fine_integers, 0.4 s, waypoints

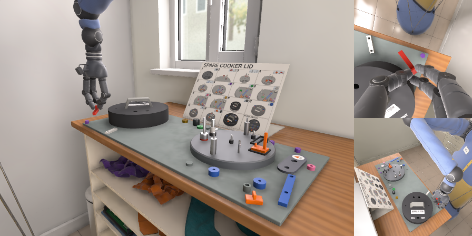R 467 240 88, -2 4 -100, -53 84 5, 0, tips 0 -12 175, 15 13 178, -15 3 174. Base. Camera 362 -701 278, 43 86 -27, 89 -45 -1
46720,23976,8829,8705,-30118,-740,0,0,-1174,17539,1517,1312,17823,-1517,268,17428,0,0,0

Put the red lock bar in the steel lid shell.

53420,14524,10887,14771,-27440,-943,0,0,-262,17142,1517,43,17312,-1517,103,17350,-2,5,6
